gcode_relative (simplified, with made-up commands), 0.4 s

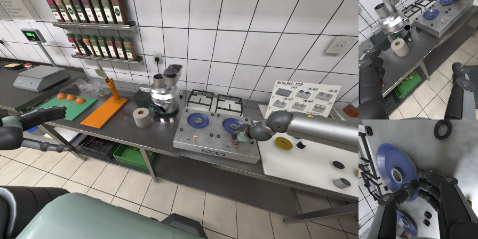R 630 -186 923, 57 8 -82, -81 -13 -57, 0, tips 0 -8 144, 23 5 146, 0 7 146, -23 4 145. L 279 477 1160, 73 -46 -51, -65 -70 -30, 126, tips 0 76 145, 23 -74 147, 0 -74 147, -23 -74 147. Base. Head 16 45. Camera 131 23 1474, 68 19 -71, 27 -96 0

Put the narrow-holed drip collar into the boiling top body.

T1 G91 G1 X0.3 Y-0.2 Z-1.1 A-0.1 B1.1 C0.0 S0.0
T1 M100 (thumb) 0.0 -6.5 5.2
T1 M100 (index) 0.0 2.8 1.3
T1 M100 (middle) 0.0 3.4 1.5
T1 M100 (ring) 0.0 3.0 1.5
